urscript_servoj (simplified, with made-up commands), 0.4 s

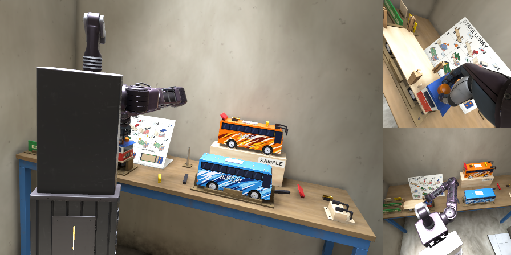R joints 92 41 -115 130 38 -76 104, 441 -91 950, -1 1 -100, 100 -4 -1, 20, tips 12 23 104, 20 56 106, 5 56 105, -9 36 47, -18 36 43. Torso joints 714. Base. Camera -1021 -190 1358, 96 -18 -20, -16 -98 11
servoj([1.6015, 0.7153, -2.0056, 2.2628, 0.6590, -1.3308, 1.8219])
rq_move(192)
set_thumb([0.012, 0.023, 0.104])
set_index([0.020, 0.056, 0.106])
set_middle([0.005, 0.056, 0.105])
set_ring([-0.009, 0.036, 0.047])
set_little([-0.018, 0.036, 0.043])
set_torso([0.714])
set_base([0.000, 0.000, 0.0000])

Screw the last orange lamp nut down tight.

servoj([1.8849, 0.2980, -2.2992, 2.0927, 1.1803, -1.4311, 2.6672])
rq_move(239)
set_thumb([0.015, 0.034, 0.102])
set_index([0.019, 0.049, 0.104])
set_middle([0.005, 0.050, 0.103])
set_ring([-0.009, 0.035, 0.047])
set_torso([0.710])
set_base([0.000, 0.000, 0.0005])
